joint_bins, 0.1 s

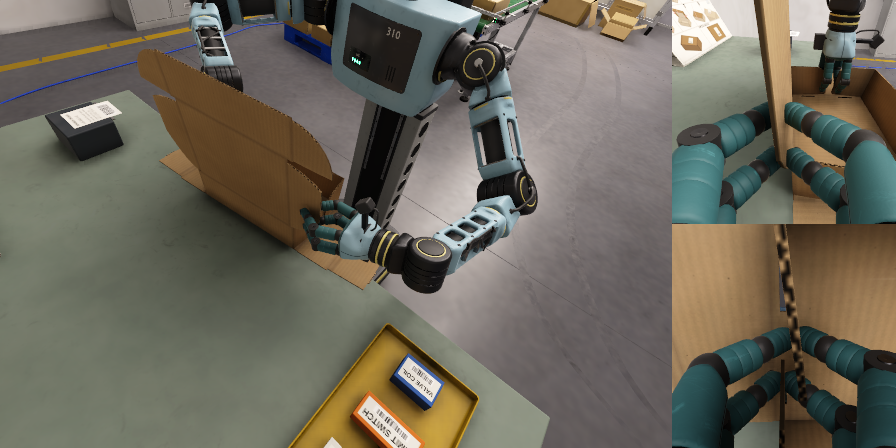R joints 81 43 -93 105 81 -83 -34, 453 -147 834, 0 0 -100, -12 99 0, 0, tips 18 0 128, 19 14 128, -19 5 130, -19 -8 130. L joints 31 47 -25 84 128 -72 13, 524 175 956, 14 -97 -20, -99 -14 2, 0, tips 18 6 130, 19 -8 131, -19 -6 131, -19 8 129. Torso joints 643. Base. Camera 833 415 1404, -56 -33 -76, -64 76 13

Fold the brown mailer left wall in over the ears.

127 125 128 126 126 129 131 0 128 128 128 128 128 128 128 128 128 128 128 128 133 125 126 120 128 125 131 0 128 128 128 128 128 128 128 128 128 128 128 128 128 128 128 128
